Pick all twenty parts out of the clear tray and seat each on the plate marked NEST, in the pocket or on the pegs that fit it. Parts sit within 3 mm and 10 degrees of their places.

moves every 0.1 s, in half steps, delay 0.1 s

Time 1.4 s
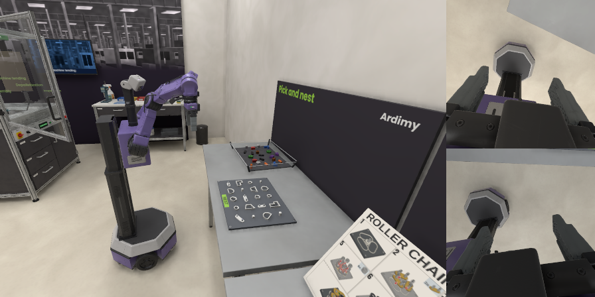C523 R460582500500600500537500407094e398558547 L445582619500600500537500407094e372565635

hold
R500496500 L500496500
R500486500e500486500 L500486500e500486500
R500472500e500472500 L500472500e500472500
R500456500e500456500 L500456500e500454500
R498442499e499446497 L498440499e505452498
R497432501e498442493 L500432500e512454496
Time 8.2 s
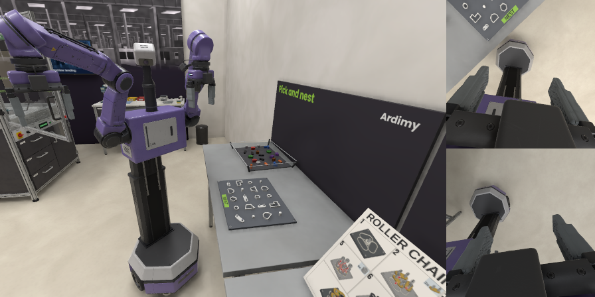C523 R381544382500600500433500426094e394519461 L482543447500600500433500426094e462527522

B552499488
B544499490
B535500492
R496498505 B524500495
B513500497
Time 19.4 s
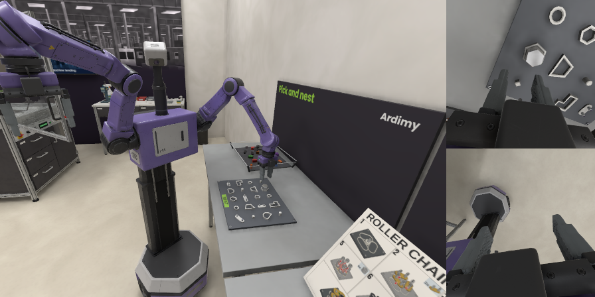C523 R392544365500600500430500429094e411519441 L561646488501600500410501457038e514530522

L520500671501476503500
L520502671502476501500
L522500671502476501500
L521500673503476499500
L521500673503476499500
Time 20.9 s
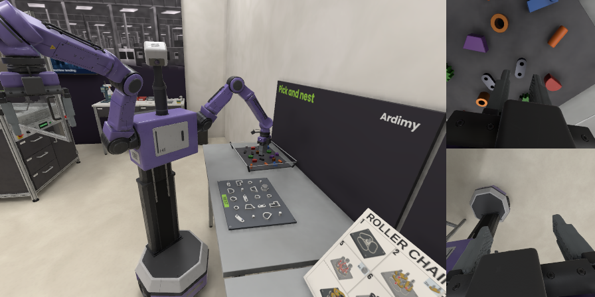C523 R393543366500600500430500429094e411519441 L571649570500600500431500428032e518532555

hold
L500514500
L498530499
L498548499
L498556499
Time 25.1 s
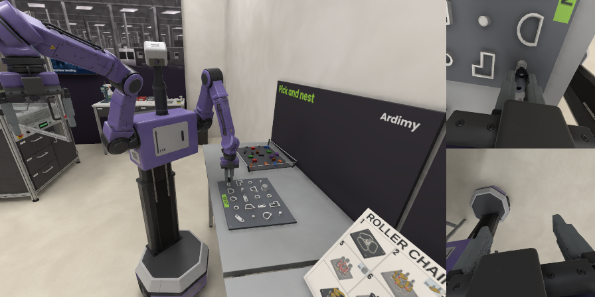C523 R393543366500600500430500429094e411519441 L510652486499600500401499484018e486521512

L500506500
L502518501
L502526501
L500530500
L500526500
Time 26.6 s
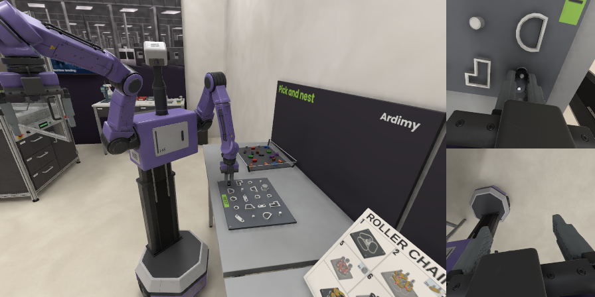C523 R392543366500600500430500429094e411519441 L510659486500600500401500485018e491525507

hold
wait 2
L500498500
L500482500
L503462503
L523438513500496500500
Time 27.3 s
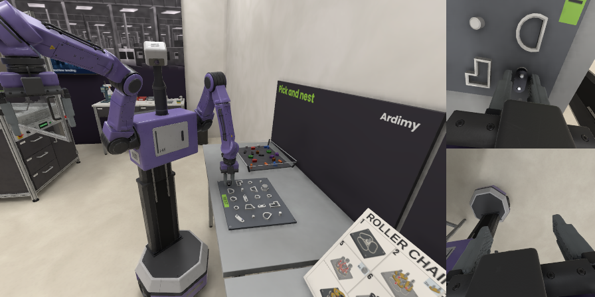C523 R392543365500600500430500429094e411519441 L510658486500600501401500485028e490524507

L549426528500490500500e474464561
L584438549499470502500e497474557
L610460566499448502509
L620484583500428500500
L619496593500414500500
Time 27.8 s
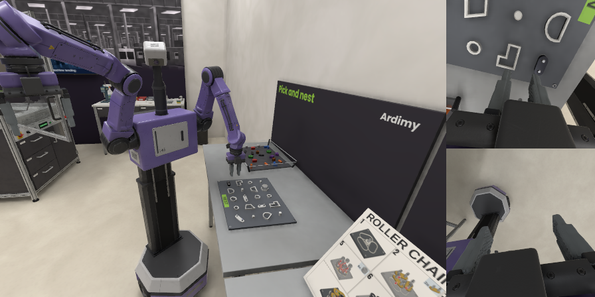C523 R392543366500600500430500429094e411519441 L521646493500600500404500472037e488519517

L609500602503408499500
L599500611503406499500
L590500618503404499500
L580500625503404499500
L569502632503404499500
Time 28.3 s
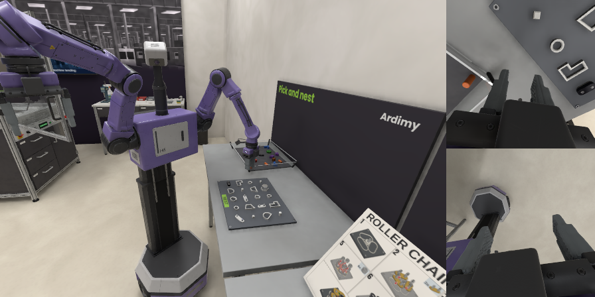C523 R392543365500600500430500429094e411519441 L543645513499600500438499421037e498521522

L558502638503406499500
L544504643503406499500
L534504646501408498500
L522510643501420498500
L514516636503436499500e541520544
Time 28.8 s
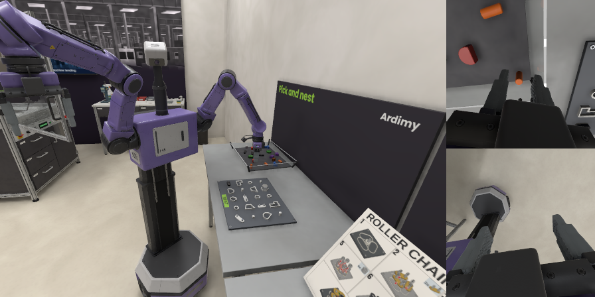C523 R392543365500600500430500429094e411519441 L555646540499600499499499400037e506523528

L506520612503458499500e537520538
L503518582
L499512547
hold
hold
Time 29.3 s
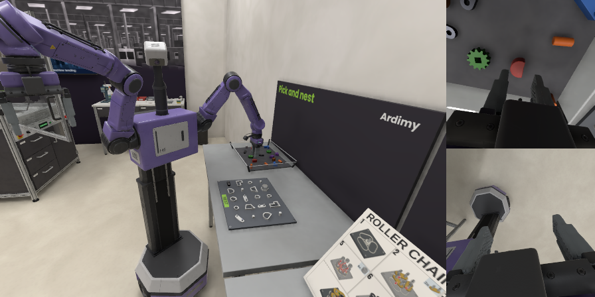C523 R393543366500600500430500429094e411519441 L557649561500600499529499404037e513526537

hold
hold
hold
L500514500500498500500
L499526502500496500500
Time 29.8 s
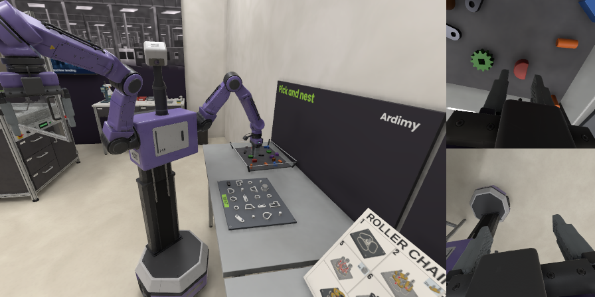C523 R392543365500600500430500429094e411519441 L556649562500600500529500404037e513527537

L500540500
L502544501
L500540500
L500530500
hold
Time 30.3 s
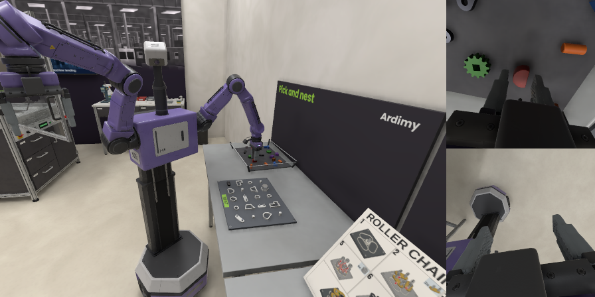C523 R393543366500600500430500429094e411519441 L557656562500600500531500405037e518530539

L500506500
hold
L500500500500500500463
hold
hold
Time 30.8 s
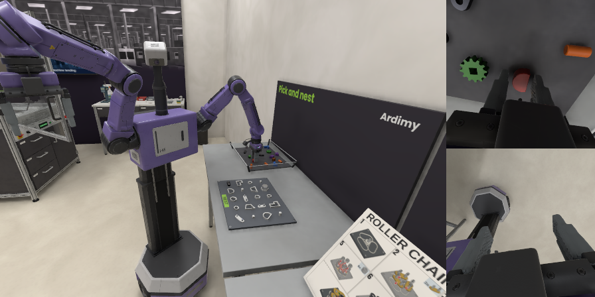C523 R392543365500600500430500429094e411519441 L556658562500600500531500405036e519531540

hold
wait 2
L500482500
L501462498
L500432483
L497416458500504500500
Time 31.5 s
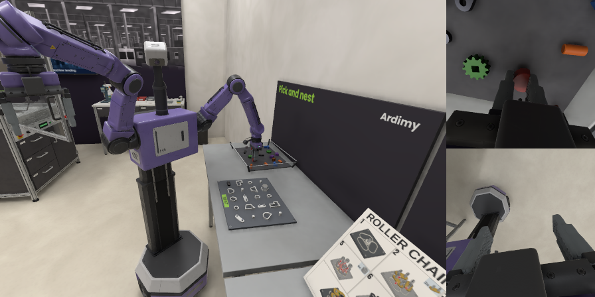C523 R393543366500600500430500429094e411519441 L557655562500600500531500405023e518530539

L494424416499520502500
L490448381499538502500
L484476357499558502500
L479492348500572500500
L470498349500582500500
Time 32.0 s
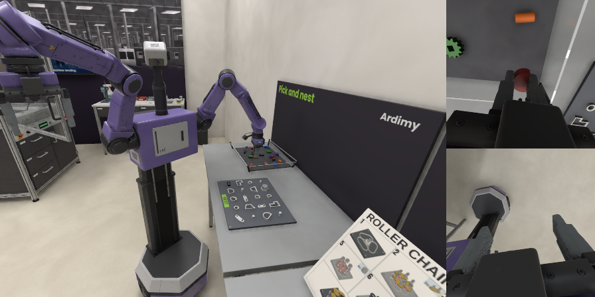C523 R392543365500600500430500429094e411519441 L555643542500600500510500400023e506523528

L461500350497586501500e458492458
L451498355497586501500e459494463
L446500357497586501500
L438500360498586499500
L433500363497586501500
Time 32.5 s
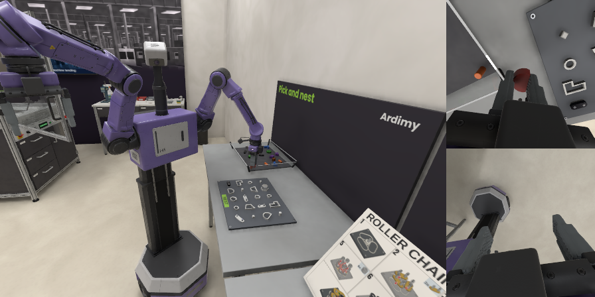C523 R392543365500600500430500429094e411519441 L546643513500600501453501412023e497521519

L422500367497586501500
L415500371499586502500
L408504377499586502500
L402508381499584502500
L402520392497572501500
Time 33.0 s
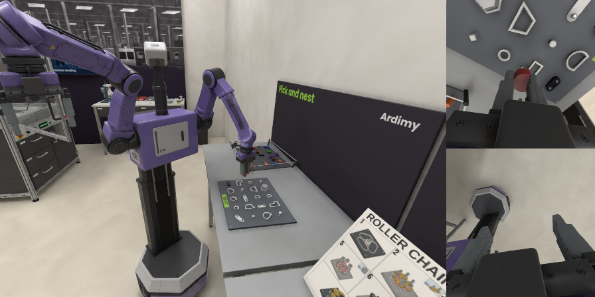C523 R392543366500600500430500429094e411519441 L530643487500600501411501454023e488521513

L409530403497556501500
L425536426497536501500
L445534449
L470522471497508501500
L485512488
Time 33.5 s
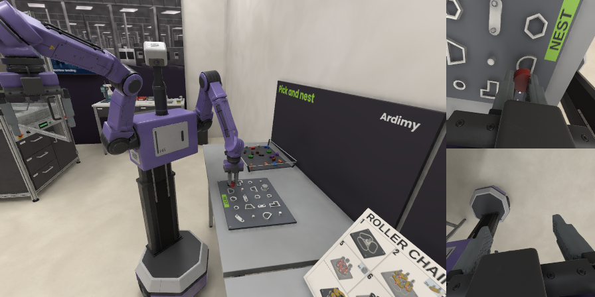C523 R392543365500600500430500429094e411519441 L514649470500600501401500484023e484524505

hold
hold
L500500500
hold
L501506498
L502520501
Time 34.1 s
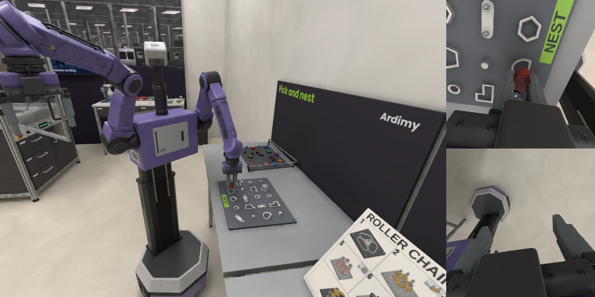C523 R392543366500600500430500429094e411519441 L513650470500600500401500485023e485524504

L502530501
L502536501
L500532500
L500526500
L498518499
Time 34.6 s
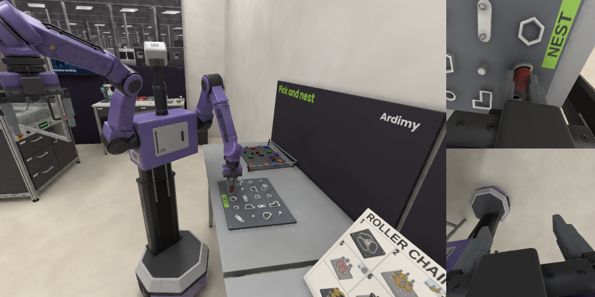C523 R392543365500600500430500429094e411519441 L514655469500600500401500485023e487527501

L500510500
hold
hold
L500502500500500500511
hold
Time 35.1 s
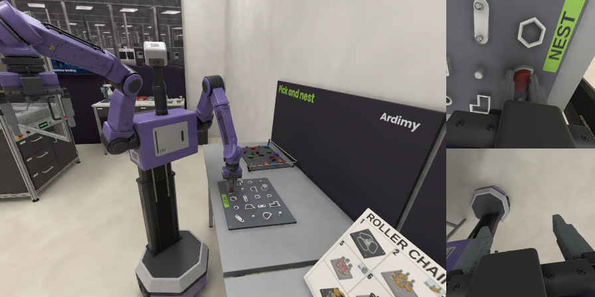C523 R392543366500600500430500429094e411519441 L513658469500600500401500485023e488528500

hold
hold
L500496500
L500478500e482488508
L503456503
L520430521498500499500
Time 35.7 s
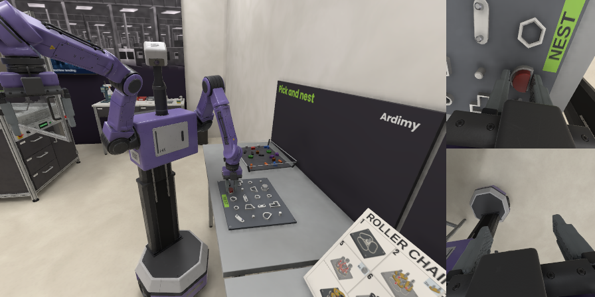C523 R392543365500600500430500429094e411519441 L513657469500600500401500485034e488528500

L541416544494498498500
L572430579484496496500
L598456606474492496495
L612482627464488495500
L614496632460486493500
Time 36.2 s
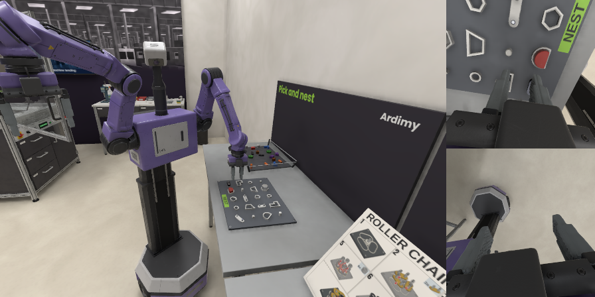C523 R392544365500600500430500429094e411519441 L523643479502600493401501483028e488519516

L594502618465486491500
L574504597471488491500
L556504577477490493500e523514590
L554502572479492494500e509508549
L560502577478490491500e505504521
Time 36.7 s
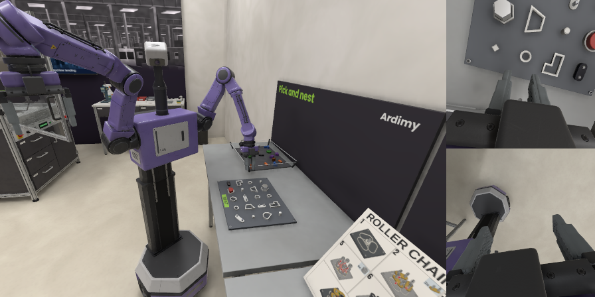C523 R393543366500600500430500429094e411519441 L542643502507595469403499475029e503521549

L575500595472488489500e510508525
L588500615467486485500e523520541
L598500634462486483500e533534558
L601502644458484482500e543546568
L596508646462486483500e555556558
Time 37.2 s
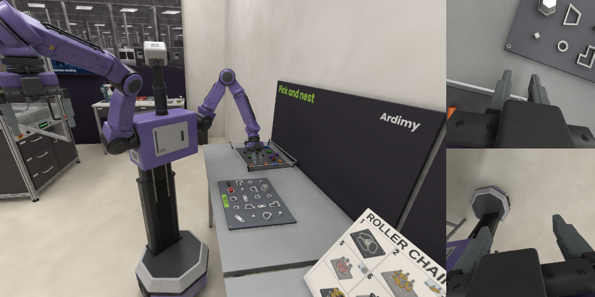C523 R392543365500600500430500429094e411519441 L557643521516586451406499467029e506523556

L588514639467486485500e565564538
L571518617479490488500e564560516
L552520587488494493500e555552502
L531516553e536534497
Le519520496
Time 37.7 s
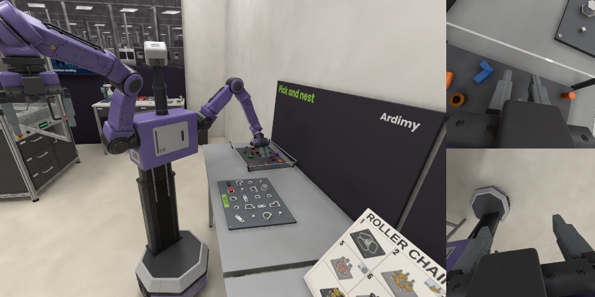C523 R393543366500600500430500429094e411519441 L574645547528572436408500460029e518535563

hold
hold
hold
hold
L500514500498502499500e514512492
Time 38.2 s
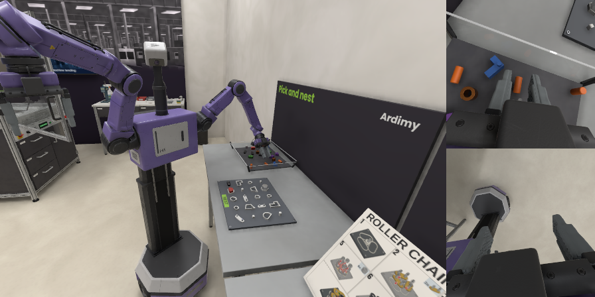C523 R392543366500600500430500429094e411519441 L575647550528571436409500459029e520537563

L498530499499506497500e526524489
L498548499e534536496
L498556499
L500552500
L497538501
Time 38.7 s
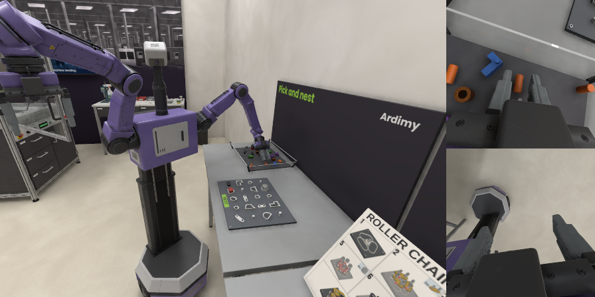C523 R392543365500600500430500429094e411519441 L575653550527570434408500462029e525542562

L500520500
hold
hold
L500500500502500501472
hold
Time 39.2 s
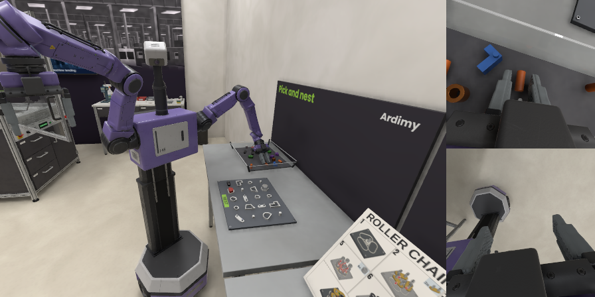C523 R392543366500600500430500429094e411519441 L575658550527570434408500462029e527545564

hold
hold
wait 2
L500480500
L497458497
L490424481502498501500e468440455
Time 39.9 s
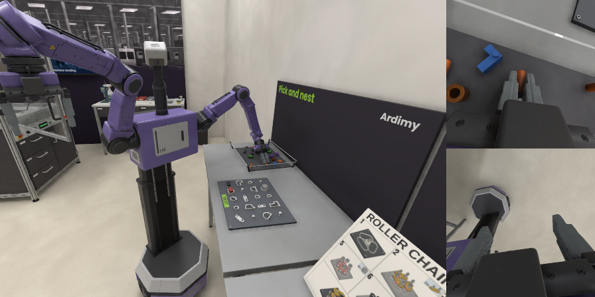C523 R392543366500600500430500429094e411519441 L575657550527571435408500462013e526545564

L479406460509496505500e457420406
L461416427532488517500e441408330
L446444400557480530500e420422262
L436476383576472542500e401456228
L434496382582470549500
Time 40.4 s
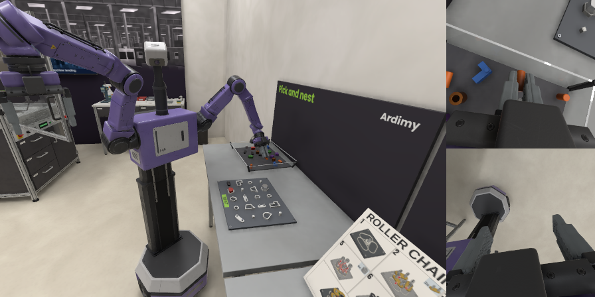C523 R392543366500600500430500429094e411519441 L571642541525581447410500457013e517530541

L438504393578470549500
L443506403571472549500e409562319
L445506408564472550500e437560379
L446504406565472555500e472552427
L444504401566470562500e517550462
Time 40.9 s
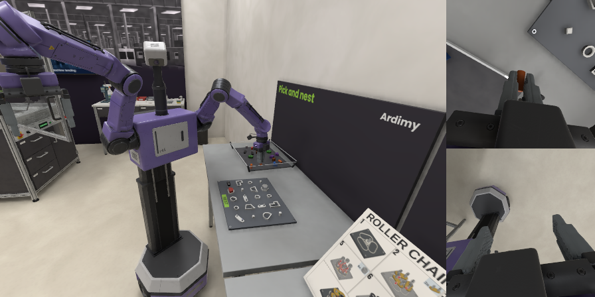C523 R392544365500600500430500429094e411519441 L558642519500600499421499438013e497535496

L442508394569468567500e561556487
L443518392564468567500e588576495
L447526398555470562500
L458532420540478547500
L468532443523488530500
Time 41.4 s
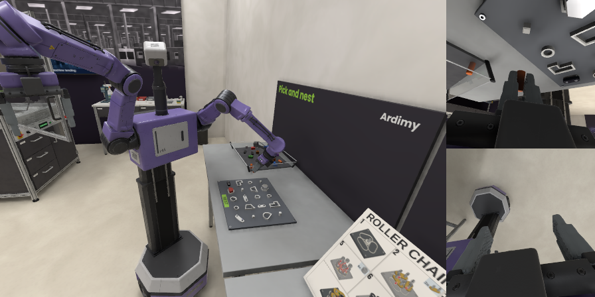C523 R392543365500600500430500429094e411519441 L546644498455582537437500423013e505548491

L481522467
hold
hold
hold
L502502501
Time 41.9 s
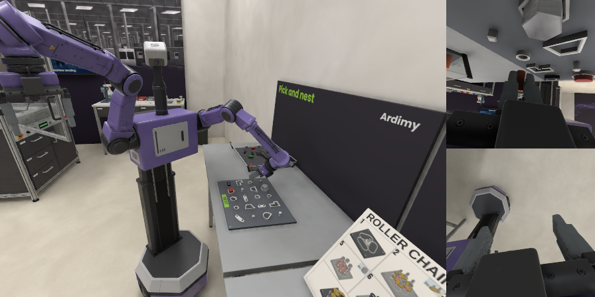C523 R392543365500600500430500429094e411519441 L542648491443571542441500419013e511557490

hold
L502508501
L502520501
L502532501
L502536501
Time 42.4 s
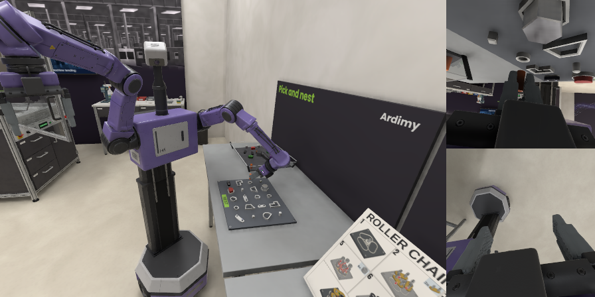C523 R392543365500600500430500429094e411519441 L542649491443571542441500419013e512558490

L502532501
L500528500
L500518500
L498514499
hold
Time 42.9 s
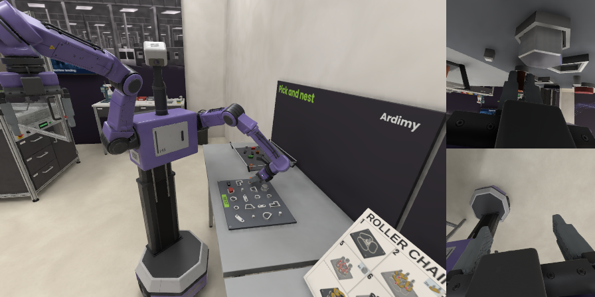C523 R392543366500600500430500429094e411519441 L542655491443571542441500419013e514562489

hold
hold
hold
L500502500500498500511
hold
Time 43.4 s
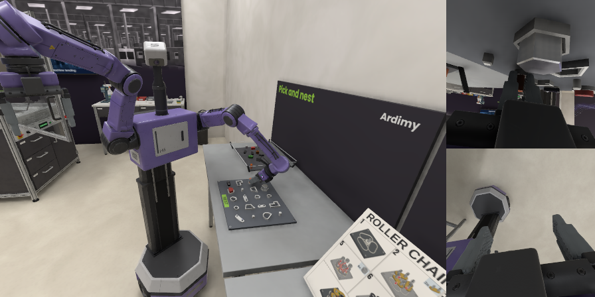C523 R392543366500600500430500429094e411519441 L542656491443571542441500419013e514562489

hold
hold
L500488500
L500472500
L508448512499500497500e485464505
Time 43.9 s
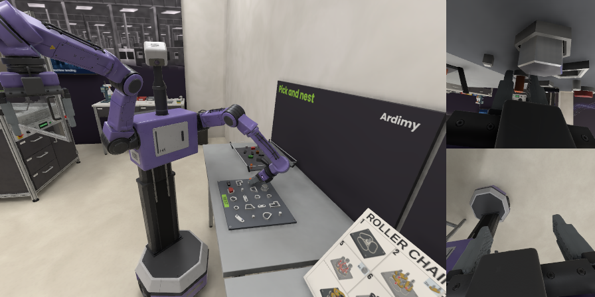C523 R392543366500600500430500429094e411519441 L542656491443571541442500419024e514562489

L522428532497502497500e486450514
L543428566493502491500e491442524
L565446600486500482500e502442535
L580472625480500473514
L590490640475500465500
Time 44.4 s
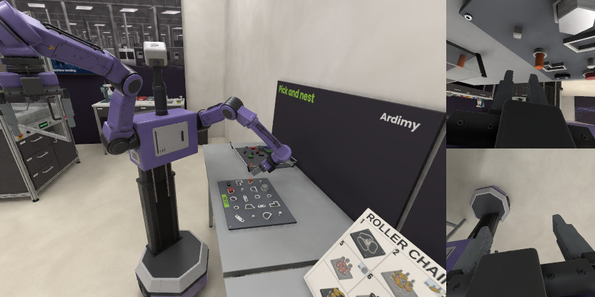C523 R392543365500600500430500429094e411519441 L548644499446575539441500419024e512553493

L593498643474500462500
L592500645473500460500e524460565
L593500643473502460500
L593500643473502458500
L593500643473502458500
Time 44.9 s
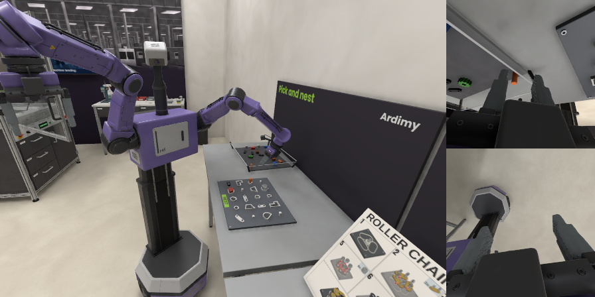C523 R392543366500600500430500429094e411519441 L566643527467592523441499419038e517544505

L593502643473500458500
L590510640475500460500e540492618
L583522630477500465500e544510615
L570530608484500475500
L553534580491500484500
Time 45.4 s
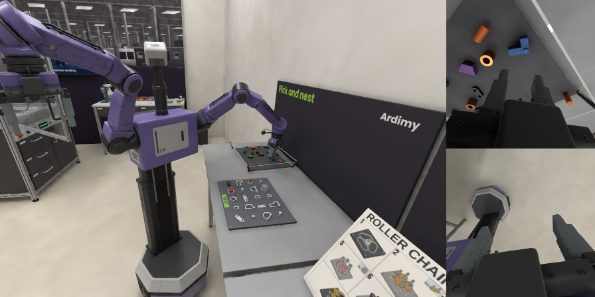C523 R392543366500600500430500429094e411519441 L584644555493600504441499419038e525540527

L534526550
L517516524
hold
hold
L500500500
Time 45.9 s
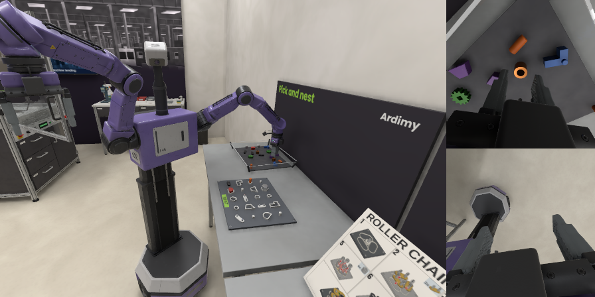C523 R393543366500600500430500429094e411519441 L592649566499600500441500419038e530545537

hold
L502502501
L500512500
L500524500
L498536499
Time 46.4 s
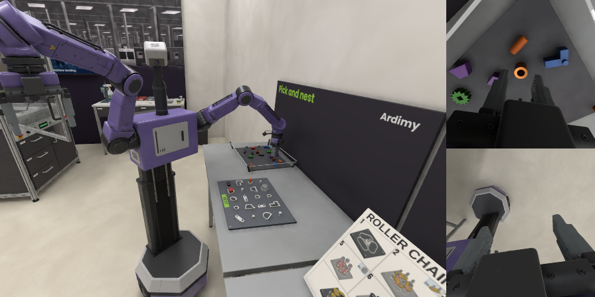C523 R393543366500600500430500429094e411519441 L592649566500600500441500419038e530545537

L500544500
L500540500
L500530500
hold
L500506500
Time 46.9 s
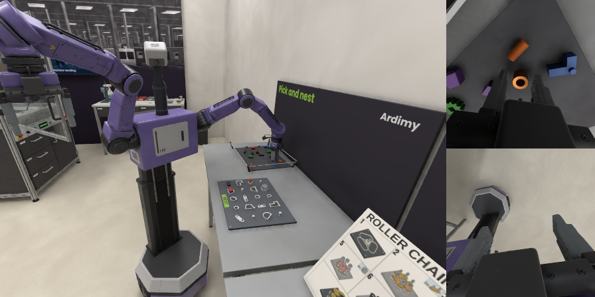C523 R393543366500600500430500429094e411519441 L592657566499600500441500419038e533549538

hold
L500500500498500499462
hold
hold
hold
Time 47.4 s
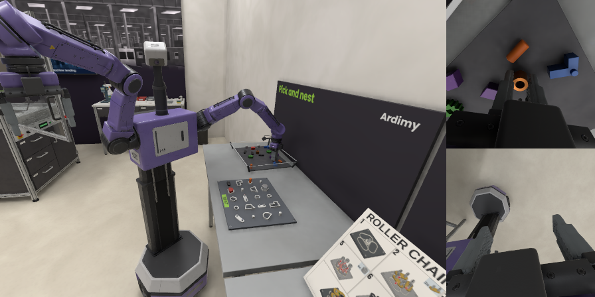C523 R392543365500600500430500429094e411519441 L591658566500600500441500419023e533549539

hold
hold
L500482500
L497462497
L489432483
L475414465
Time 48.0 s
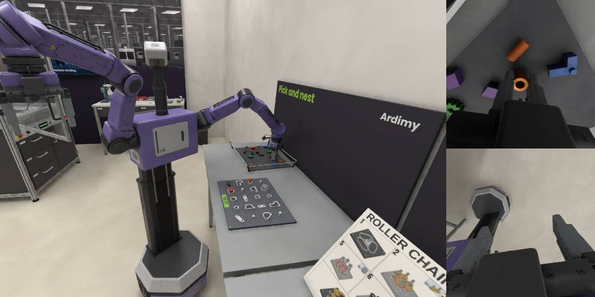C523 R393543366500600500430500429094e411519441 L592656566500600500441500419023e532548539

L453424428500502500500e443432442
L431448396
L414474373502504501500
L407490362501504503500
L406498361
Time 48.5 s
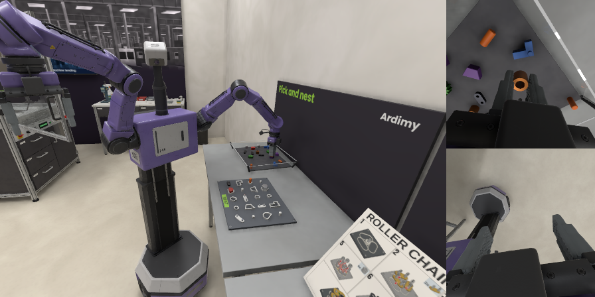C523 R392543366500600500430500429094e411519441 L582643551501600500440501420023e521535528

L406500361499504502500e422470423
L406500361e418474423
L406500361499504502500e415480427
L404500358499504502500e414486433
L404502360499504502500e412490438
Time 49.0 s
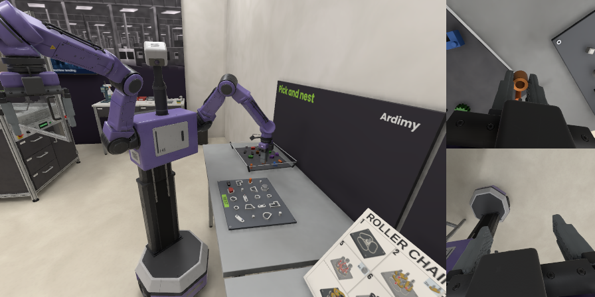C523 R392543366500600500430500429094e411519441 L563643523501600500438501421023e505529512

L406502361499504502500e418488458
L405502363499504502500e434484483
L406504361499504502500e452480503
L407506362497504501500e470484510
L413518370497504501500e484496498
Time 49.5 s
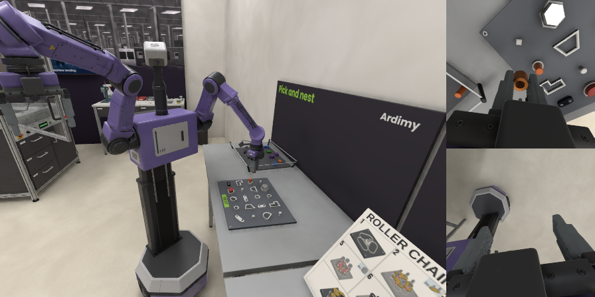C523 R392543365500600500430500429094e411519441 L545643495501600501436501423023e489526504

L421530382e498508489
L439536408e512514485
L456534436e520514488
L477524465e519510495
hold
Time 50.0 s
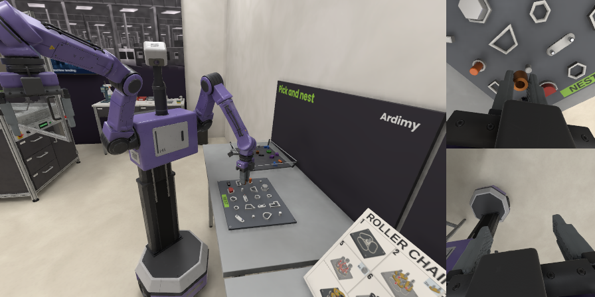C523 R392543365500600500430500429094e411519441 L530648474500600501435501424023e487527502

hold
L498500499
hold
hold
L500510500
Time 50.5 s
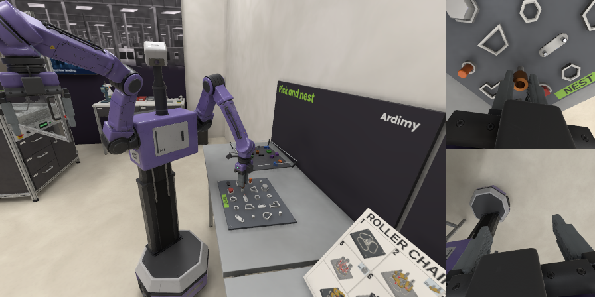C523 R392543366500600500430500429094e411519441 L529650472500600500435500424023e489527502

L500520500
L500526500
L500526500
L500522500
L500520500
